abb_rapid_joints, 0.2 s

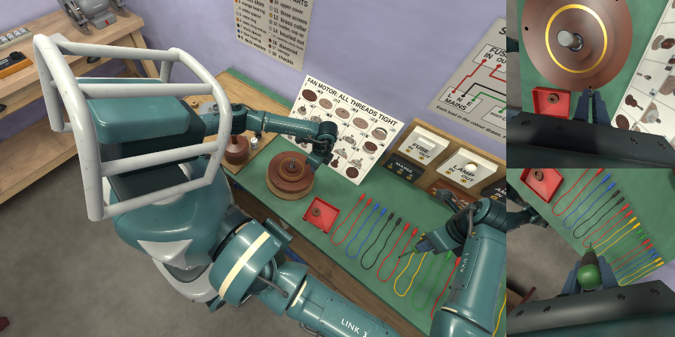R joints 118 83 -111 92 -86 97 -54, 401 -508 272, 0 0 -100, 89 -46 0, 29. L joints 75 -14 -83 49 -108 88 154, 496 -118 121, 0 0 -100, 100 4 0, 8. Torso joints 447. Base. Camera -10 -288 928, 36 37 -85, 67 -74 -3
T_ROB_R: MoveAbsJ [117.8,82.7,-110.6,92.0,-86.2,97.0,-54.0], vmax, fine, tool0;
T_ROB_R: g_MoveTo 28.8;
T_ROB_L: MoveAbsJ [74.5,-13.6,-82.5,48.6,-108.4,88.0,153.7], vmax, fine, tool0;
T_ROB_L: g_MoveTo 7.9;
Set_torso [446.7];
Set_base [0.0,0.0,0.0];

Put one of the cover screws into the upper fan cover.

T_ROB_R: MoveAbsJ [117.8,82.7,-110.6,92.0,-86.2,97.1,-54.0], vmax, fine, tool0;
T_ROB_R: g_MoveTo 0.4;
T_ROB_L: MoveAbsJ [74.1,-13.7,-82.8,48.2,-108.7,87.5,153.5], vmax, fine, tool0;
T_ROB_L: g_MoveTo 5.1;
